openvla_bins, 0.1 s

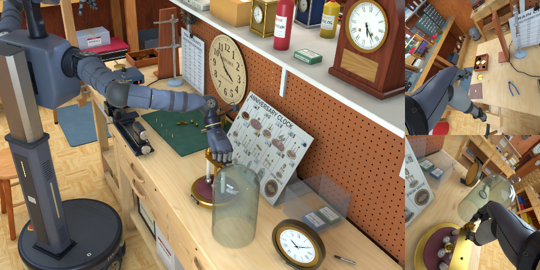R 77 105 1566, 0 84 54, 42 49 -76, 11, tips 16 28 124, 15 63 125, 6 45 63, -10 41 57, -22 42 51. L -584 -637 2201, 0 84 54, -48 47 -74, 96, tips 15 12 123, 21 -106 124, 4 -106 125, -13 -107 122, -28 -104 102. Base. Camera 1111, 0 -84 -54

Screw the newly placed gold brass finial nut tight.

128 128 128 128 161 149 0 128 128 128 128 128 128 128 128 128 128 128 128 128 128 128 128 128 128 128 128 128 255 128 128 128 128 128 128 128 128 128 128 128 128 128 128 128 128 128 128
